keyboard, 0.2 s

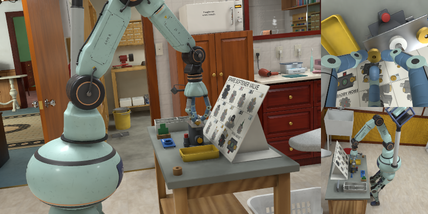R 124 316 1316, 0 100 0, 72 0 69, 25, tips 0 -21 146, 18 10 146, -18 10 147. Base. Camera 449, -2 19 98, 100 9 0

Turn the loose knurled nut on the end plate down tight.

> f1 q24
